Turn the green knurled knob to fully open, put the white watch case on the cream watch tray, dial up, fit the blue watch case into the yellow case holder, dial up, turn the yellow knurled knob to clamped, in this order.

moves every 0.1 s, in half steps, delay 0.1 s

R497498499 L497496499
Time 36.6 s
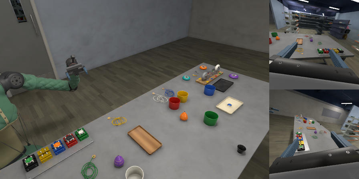C532 R317616343594507534533456416110e211724311 L395628502548507412412510453110e323717620

B499503497
B495510488
R497496503 L497498503 B491519477
B487528467
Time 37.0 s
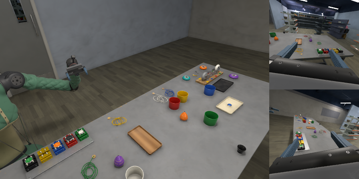C532 R313616343595507531531457415110e208724313 L396627500546507411411510455110e325717621

B484536457
B481545446
B478552438
B476555435
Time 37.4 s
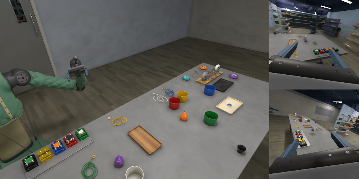C532 R297616348598507520521457412110e188723332 L398627494535507406406510466110e344717621

B475559430
B475561428
B474563425
B475559430
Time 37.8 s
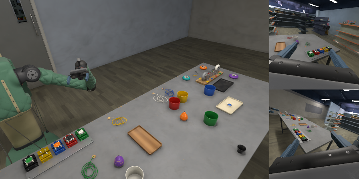C532 R267616363600507496499457410110e160724368 L399627480511507401401510489110e373717618

B476556434
B478552439
B480546445
B483539453
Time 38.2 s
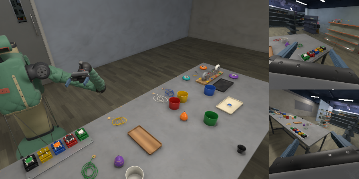C532 R246616380597507477482456412110e141724407 L399628470492507401401510509110e400717609

B486530464
B490521474
B495512486
hold
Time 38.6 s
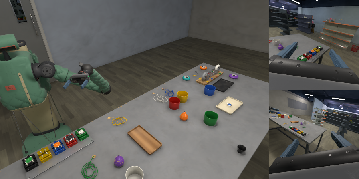C532 R237616389594507468474456414110e133724431 L397628465483507402402510518110e415717601

hold
hold
hold
hold
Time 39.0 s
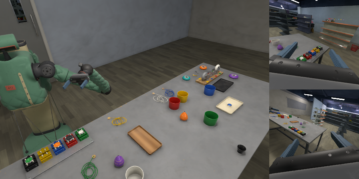C532 R236616390594507467473457414110e133724432 L397627464482507402402510519110e416717601

hold
hold
hold
hold
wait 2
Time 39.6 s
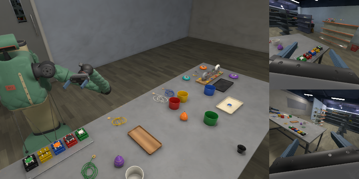C532 R236616390594507467473456414110e133724432 L397627464482507402402510519110e416717601

L496498500
L494498496
L493498494503502501500
L490498491e507494486
L489500490503502501500e505496482
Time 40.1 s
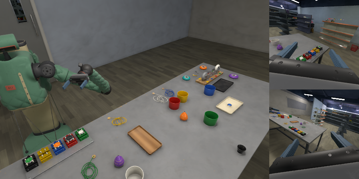C532 R236616390594507467473456414110e133724432 L397628463481508402402509519110e416716600

L485500487503502503500e507494482
L485500485503502503500e510490483
L484500483503502503500e511490480
L481502482506502504500e512490477
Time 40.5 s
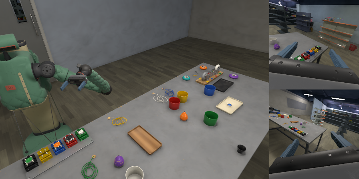C532 R236616390594507467473456414110e133724432 L394628460480509402402507521110e417715597

L479502481506502504500e511488475
L478502479505502502500e513486475
L476504476508502503500e514484472
L475504474508502503500e515482469
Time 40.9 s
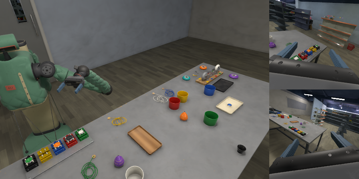C532 R236616390594507467473456414110e133724432 L390629455478513403403504523110e420713593

L473504475508502503500e513482470
L471506473509502505500
L471504473508502503500
L473506473510502502500
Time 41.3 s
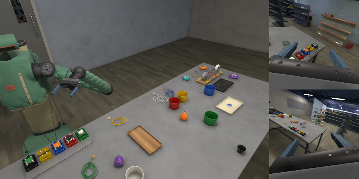C532 R236616390594507467473456414110e133723432 L385631448476519405403499524110e423709587

L473508473512502503500e519472468
L472508475512500503500e518470470
L471508473510500502500e516470467
L471510473510500502500e513472466
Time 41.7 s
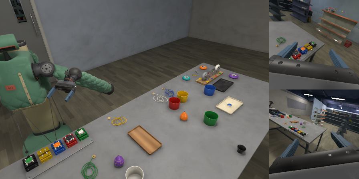C532 R236616390594507467473457414110e133723432 L379634442475526407403495525110e427703580

L473512475512498501500e513470466
L476512476513496501500e514466468
L477512477513496501500e514466468
L477514477513496501500e512468468
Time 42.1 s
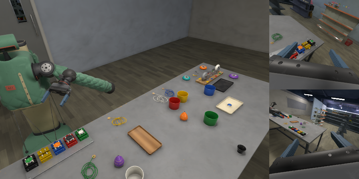C532 R236616390594507467473457414110e133723432 L373637436476534409403491523110e430695574

L480514478513494501500e513464470
L482514479512494501500e512462473
L485516480513492501500e513462475
L488518483513492499500e511462475
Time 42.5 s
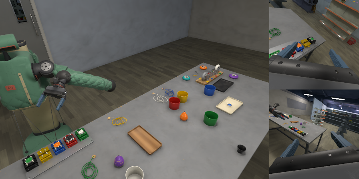C532 R236616390594507467473457414110e133724432 L369640430479543412402488518110e433687569

L492516486513492499500e510462478
L494518487513490499500e508460479
L499516487511488500500e506458480
L501518488511486500500e508460483
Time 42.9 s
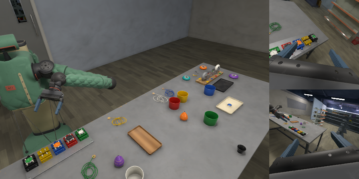C532 R236616390594507467473457414110e133723432 L367645426486551415401488509110e436677565

L505518491510486498500e505460482
L508516492510486498500e507460486
L513518494510486498500e506460489
L515518495510484498500e508460492
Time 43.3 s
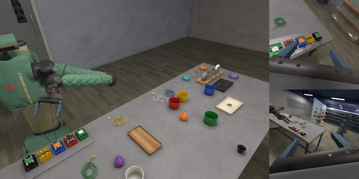C532 R236616390594507467473456414110e133723432 L368650424495558419401488498110e437667563

L517514499507484497500e502460490
L520514500507484497500e505466496
L522514501507482497500e504462494
L525514502505482498500e503466497
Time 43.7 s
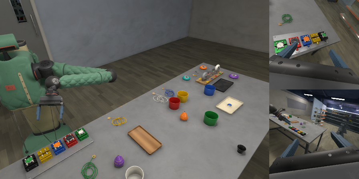C532 R236616390594507467473456414110e133723432 L372654423506563423402491485110e439658563

L526512504505484498500e501464497
L529512507505484498500e499468498
Re504502498 L531508506505482498500e502468499
Re504506494 L532510508503482497500e502468499
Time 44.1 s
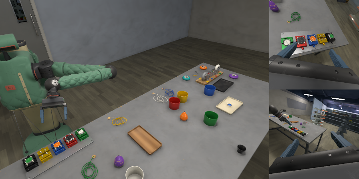C532 R236616390594507467473457414110e133723433 L378657423517566427404494472110e439650564

L532510508503484497500e501476502
Re503498503 L530504509503484497500e501472502
L529506511501484497500e498472501
L529506511501484497500e498476501
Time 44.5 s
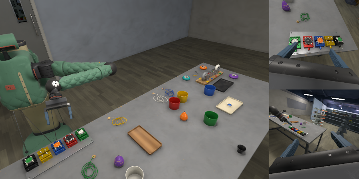C532 R236616390594507467473456414110e133723432 L386660424527567431408496460110e440643566

Re504500498 L529502511501484497500e500480500
L529502511501486497500e502484504
L528504514502486499500e499478503
L526506515501488497500e499484503
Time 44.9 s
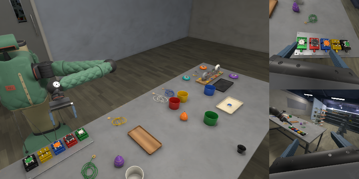C532 R236616390594507467473457414110e133723432 L391661426535567435413498451110e439638568

L524500509499488498500e500490500
L522498510499490498500e498482501
L520502511499490498500e498486501
L517498510499492498500e499494498
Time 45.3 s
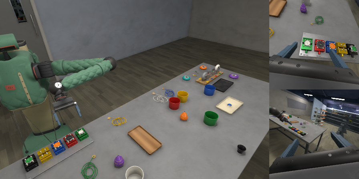C532 R236616390594507467473456414110e133723432 L398663429543567439418499442110e439634570

L515498509499492498500e500494496
L512500508500492500500e500492496
L511498506500494500500e498490496
L509498505
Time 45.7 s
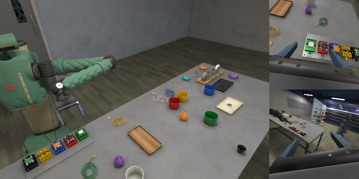C532 R236616390594507467473456414110e133723432 L402663430547566441422499437110e439632572

L507496506499498498500
L504496505
L502498504500498500500
hold
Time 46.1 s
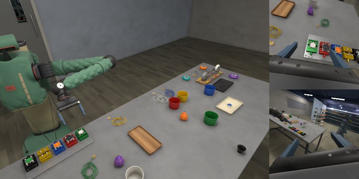C532 R236616390594507467473457414110e133723431 L404663431548565442423500436110e439632573

hold
L498496501
hold
L496494502
L497494503
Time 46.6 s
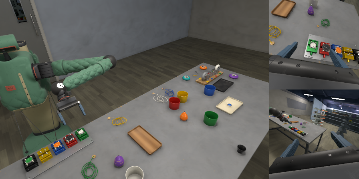C532 R236616390594507467473457414110e133724431 L404663431549566442424500435110e439632573

L497494503
hold
hold
L498512501500500500460
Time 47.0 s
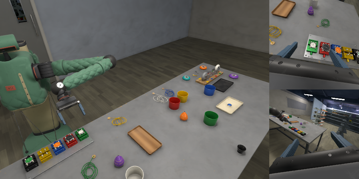C532 R236616390594507467473456414110e133724431 L403663431549566442424500435110e439631573

L498532501500500500460
L499554503500500500460e500512491
L499568503500500500460
L499564503499500498460
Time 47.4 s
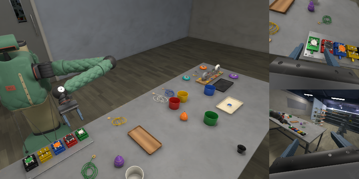C532 R236616390594507467473457414110e133724431 L403672431549566443424500435062e439633572

L499552503500500500474
L499532503500500500500
L499516503
L496504502
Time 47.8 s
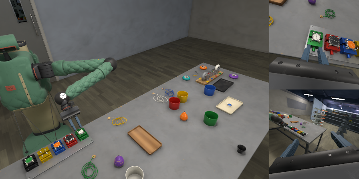C532 R236616390594507467473456414110e133724431 L404682431549566443424500435026e439637572

L498500501
hold
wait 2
L495496498500500500490
L491498495
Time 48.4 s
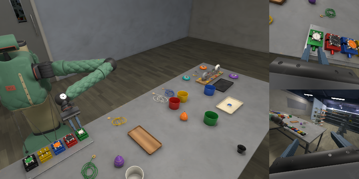C532 R236616390594507467473456414110e133724431 L403683431549566442424500435026e439638572

L491502495
L495508498
L495512498
L496512500
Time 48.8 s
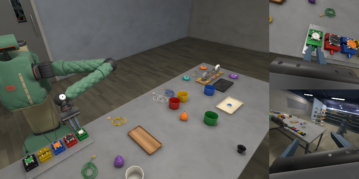C532 R236616390594507467473456414110e133724431 L403684431549565443424500435017e439638571

L502506505
L509500511e500498511
L507490510
L502484505
